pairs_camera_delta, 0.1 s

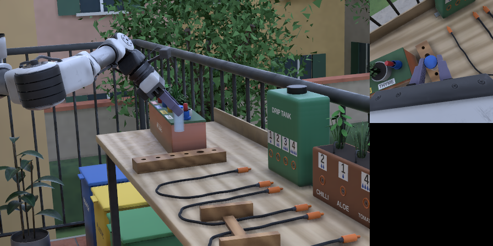R -18 -36 1628, 69 70 18, 3 22 -97, 26. Base. Camera 467, -5 -98 -21

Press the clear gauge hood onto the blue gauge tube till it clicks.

position x=+5 y=-52 z=+26 rotation rx=-0.2 ry=-3.4 rz=-0.7 grip=-8
